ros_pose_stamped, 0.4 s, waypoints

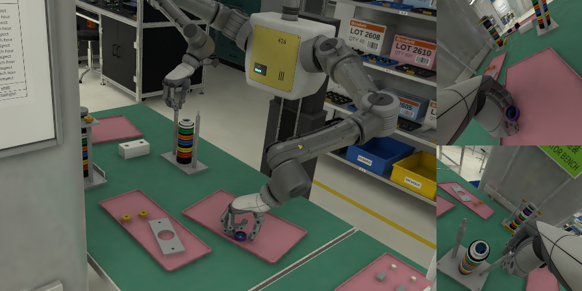R 509 -98 200, 0 0 -100, 100 -8 0, 4, tips 17 38 133, 25 60 134, 6 56 131, -11 44 68. L 679 391 23, 0 -1 -100, -46 89 -1, 39, tips 14 -23 134, 26 -79 135, 7 -79 135, -11 -44 71. Base. Camera 1483 1000 755, -67 -61 -43, -70 71 9
right_pose: {position: {x: 0.5090, y: -0.0978, z: 0.2001}, orientation: {x: 0.734, y: 0.679, z: -0.001, w: 0.000}}
right_gripper: {position: 0.0036}
right_thumb: {thumb_x: 0.0166, thumb_y: 0.0382, thumb_z: 0.1334}
right_index: {index_x: 0.0250, index_y: 0.0598, index_z: 0.1338}
right_middle: {middle_x: 0.0058, middle_y: 0.0562, middle_z: 0.1312}
right_ring: {ring_x: -0.0106, ring_y: 0.0436, ring_z: 0.0681}
left_pose: {position: {x: 0.6794, y: 0.3915, z: 0.0227}, orientation: {x: 0.234, y: -0.972, z: 0.003, w: 0.000}}
left_gripper: {position: 0.0394}
left_thumb: {thumb_x: 0.0141, thumb_y: -0.0233, thumb_z: 0.1342}
left_index: {index_x: 0.0257, index_y: -0.0788, index_z: 0.1352}
left_middle: {middle_x: 0.0068, middle_y: -0.0790, middle_z: 0.1352}
left_ring: {ring_x: -0.0108, ring_y: -0.0435, ring_z: 0.0714}
base: {forward: 0.0000, left: 0.0000, turn_left: 0.000}

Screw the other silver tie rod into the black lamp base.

right_pose: {position: {x: 0.5107, y: -0.0990, z: 0.2005}, orientation: {x: 0.877, y: 0.480, z: -0.002, w: -0.002}}
right_gripper: {position: 0.0000}
right_thumb: {thumb_x: 0.0196, thumb_y: 0.0666, thumb_z: 0.1214}
right_index: {index_x: 0.0229, index_y: 0.0478, index_z: 0.1288}
right_middle: {middle_x: 0.0057, middle_y: 0.0520, middle_z: 0.1298}
right_ring: {ring_x: -0.0106, ring_y: 0.0446, ring_z: 0.0631}
left_pose: {position: {x: 0.6802, y: 0.3912, z: 0.0222}, orientation: {x: 0.234, y: -0.972, z: 0.003, w: 0.001}}
left_gripper: {position: 0.0397}
left_thumb: {thumb_x: 0.0144, thumb_y: -0.0230, thumb_z: 0.1343}
left_index: {index_x: 0.0255, index_y: -0.0786, index_z: 0.1355}
left_middle: {middle_x: 0.0068, middle_y: -0.0784, middle_z: 0.1349}
left_ring: {ring_x: -0.0108, ring_y: -0.0428, ring_z: 0.0714}
base: {forward: 0.0001, left: 0.0001, turn_left: 0.000}
